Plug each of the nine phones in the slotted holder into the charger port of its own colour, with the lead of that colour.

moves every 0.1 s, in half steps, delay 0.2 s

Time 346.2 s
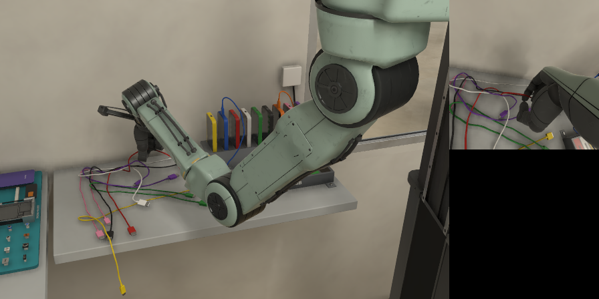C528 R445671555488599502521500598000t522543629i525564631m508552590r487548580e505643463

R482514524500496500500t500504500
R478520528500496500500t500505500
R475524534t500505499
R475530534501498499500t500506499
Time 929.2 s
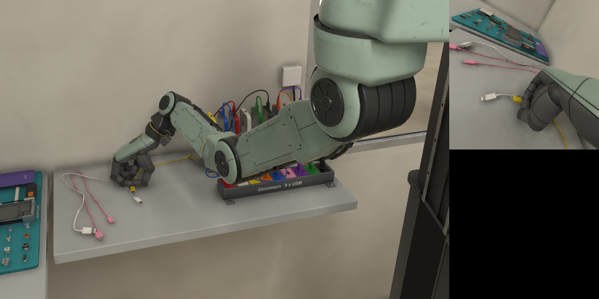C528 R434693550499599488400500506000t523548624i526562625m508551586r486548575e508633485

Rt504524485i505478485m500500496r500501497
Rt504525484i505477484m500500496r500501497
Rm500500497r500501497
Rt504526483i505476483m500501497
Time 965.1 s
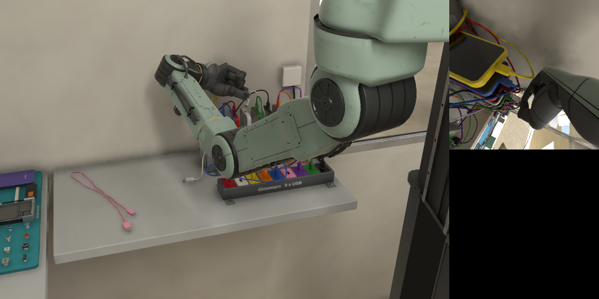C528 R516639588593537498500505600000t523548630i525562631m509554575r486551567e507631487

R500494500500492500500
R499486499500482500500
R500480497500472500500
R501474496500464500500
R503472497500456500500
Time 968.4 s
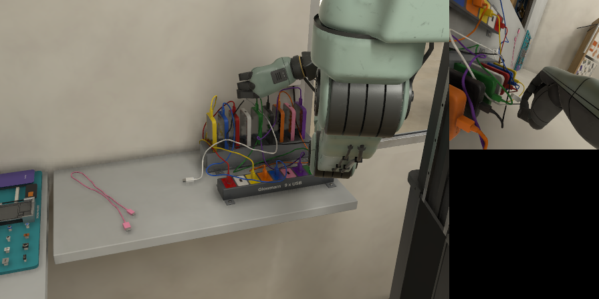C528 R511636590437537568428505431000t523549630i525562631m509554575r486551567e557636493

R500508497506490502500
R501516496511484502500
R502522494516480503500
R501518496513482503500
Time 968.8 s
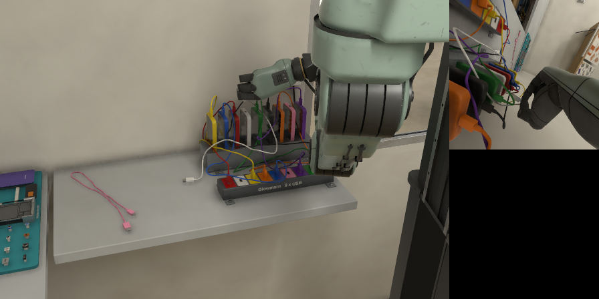C528 R510637589433534566432507427000t523549630i525562631m509554575r486551567e558635494

R500512497507486501500
hold
R501500499500498500500
hold
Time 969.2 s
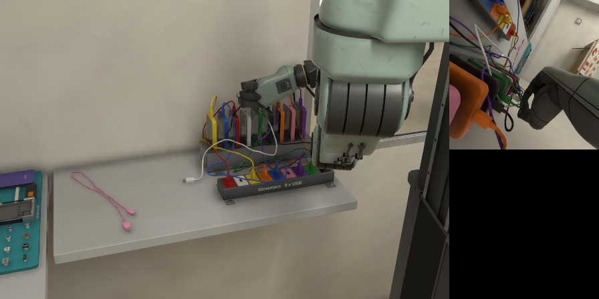C528 R510640588425528560441512420000t523549630i525562631m509554575r486551567e559632496

R500500500
hold
hold
R500506500
R500512500
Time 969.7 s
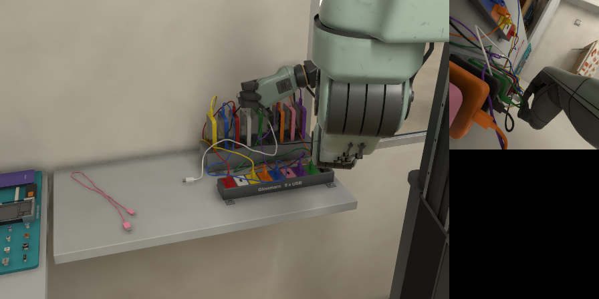C528 R510640588424528559441512420000t523549630i525562631m509554575r486551567e559632496

R500512500
R500510500
R500508500
R500510500
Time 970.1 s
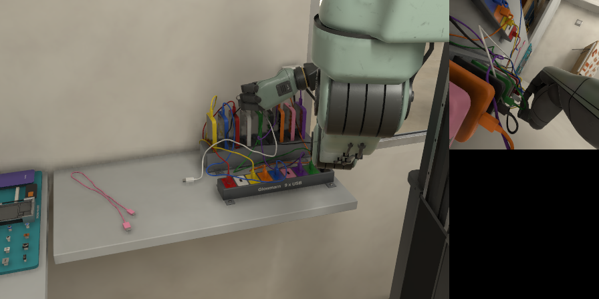C528 R510642589424528559441512420000t523549630i525562631m509554575r486551567e559632496

R501512499
R501514499
hold
hold
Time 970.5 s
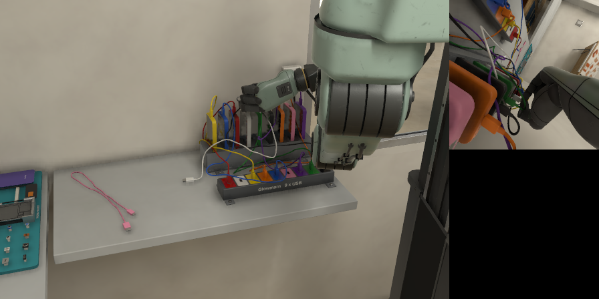C528 R511643588424528560441512420000t523549630i525562631m509554575r486551567e559632496

hold
hold
hold
hold
hold
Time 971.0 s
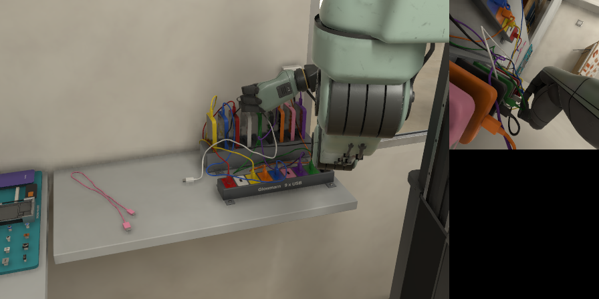C528 R511643588425528560441513420000t523549630i525562631m509554575r486551567e559632496

hold
hold
hold
hold
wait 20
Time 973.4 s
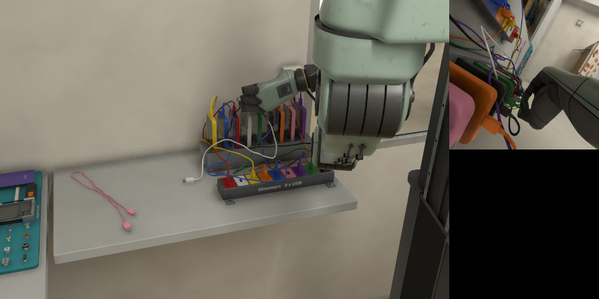C528 R511643588425528560441513420000t523549630i525562631m509554575r486551567e559632496

hold
hold
hold
hold
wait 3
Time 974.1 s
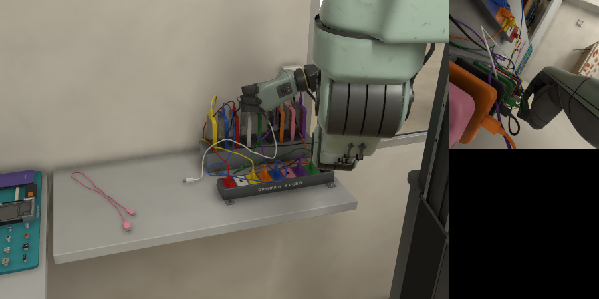C528 R511643588425528560441513420000t523549630i525562631m509554575r486551567e559632496

hold
hold
hold
R500502500
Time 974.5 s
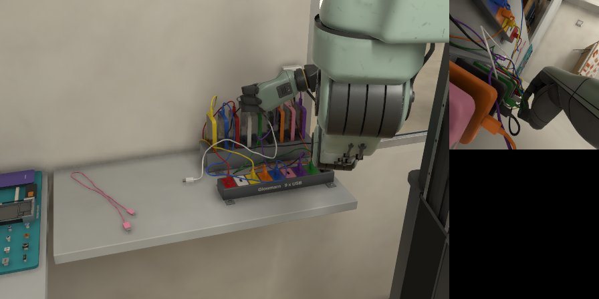C528 R511643588425528560441513420000t523549630i525562631m509554575r486551567e559632496

R500494500500500500500
R501490501
R501490501
R503492500499500501500t504528480i506475479
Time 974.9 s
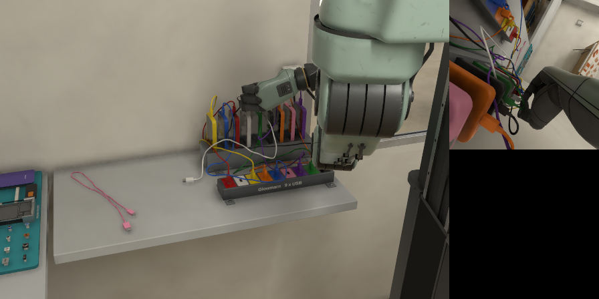C528 R511642588425528560441513420000t523549630i525562631m509554575r486551567e559632496

Rt504527480i506475480
R500500500
hold
hold
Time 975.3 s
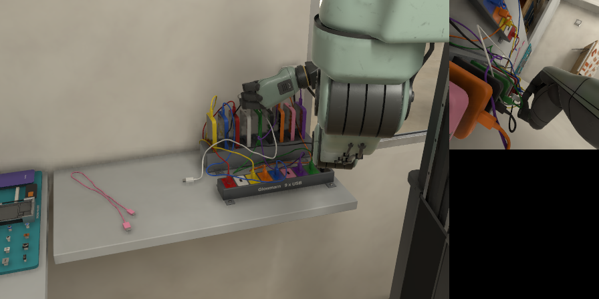C528 R511641588425528559441512420000t523548630i525562631m509554575r486551567e559632496

hold
hold
hold
R500502500
R500504500
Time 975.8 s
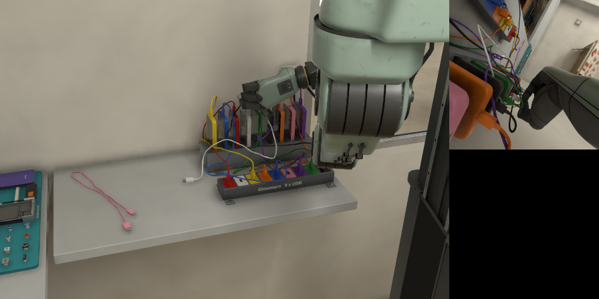C528 R511641588425528559441512420000t523548630i525562631m509554575r486551567e559632496

R499506499
R499508499
R500508500
R500510500
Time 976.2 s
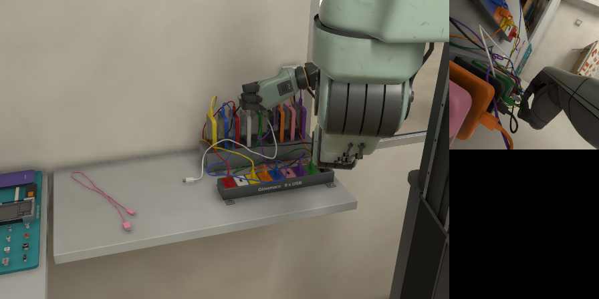C528 R511642588425528559441512420000t523548630i525562631m509554575r486551567e559632496

R501510499t505528479i507474478
R501512499t505531476i507472475
hold
R500510500
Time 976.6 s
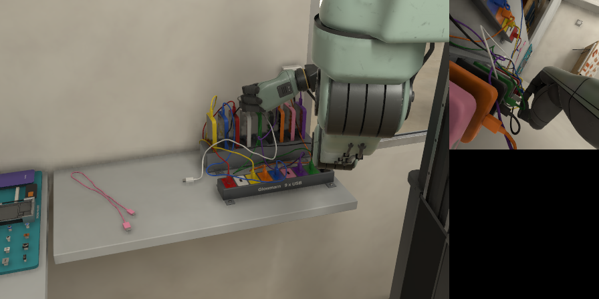C528 R511643588425528560441512420000t523548630i525562631m509554575r486551567e559632496

hold
hold
hold
R499514499
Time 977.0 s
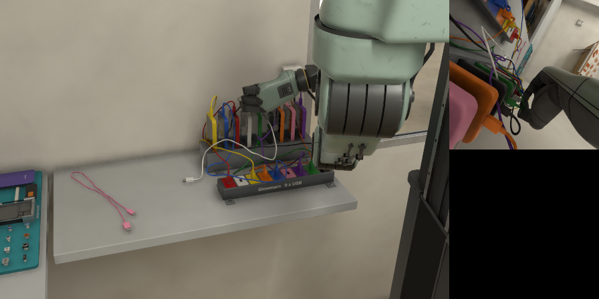C528 R511643588425528560441513420000t523549630i525562631m509554575r486551567e559632496

R499518499
R499522499
R499524499
R499522501
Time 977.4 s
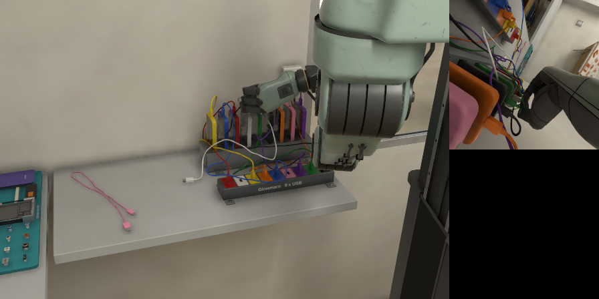C528 R511644588425528560441513420000t523549630i525562631m509554575r486551567e559632495

hold
hold
hold
R496520502501500499500
